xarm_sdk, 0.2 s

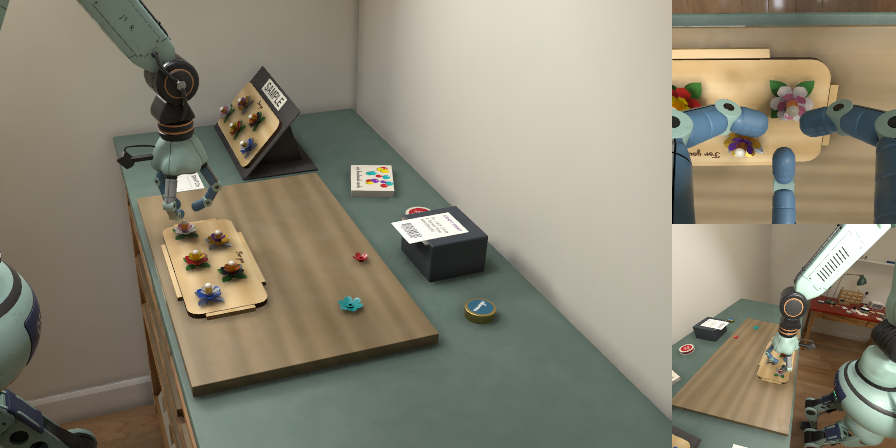R 339 56 82, 0 0 -100, 51 86 0, 27, tips 0 -21 132, 18 11 133, -19 11 132. Base. Camera 172 -1209 761, 30 82 -49, 94 -33 1
arm.set_servo_cartesian([338.7, 56.1, 82.3, 179.8, 0.0, 149.6])
arm.set_gripper_position(161)
arm.move_thumb(0.0, -21.5, 132.3)
arm.move_index(18.4, 10.7, 132.6)
arm.move_middle(-18.7, 10.7, 132.2)
base.move(0.0, 0.0, 0.0)

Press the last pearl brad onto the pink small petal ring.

arm.set_servo_cartesian([337.3, 26.3, 126.1, 179.9, -0.1, 149.6])
arm.set_gripper_position(412)
arm.move_thumb(0.0, -43.5, 144.6)
arm.move_index(38.9, 21.8, 145.4)
arm.move_middle(-38.2, 22.0, 145.2)
